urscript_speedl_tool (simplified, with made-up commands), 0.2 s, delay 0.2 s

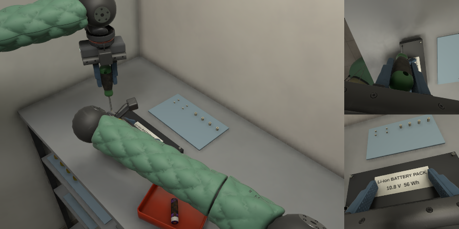R -63 642 633, 53 65 54, 71 0 -70, 100. L -165 503 696, 0 100 0, 94 0 34, 32. Base. Camera 698, 2 67 74, 100 -4 0

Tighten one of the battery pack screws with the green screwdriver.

right: speedl(in_tool([0.000, 0.000, 0.000, 0.00, 0.00, 0.00]), a=5)
right: rq_move(23)
left: speedl(in_tool([-0.005, -0.007, 0.009, 0.00, -0.01, -1.92]), a=5)
left: rq_move(254)
set_base([0.000, 0.000, 0.00])
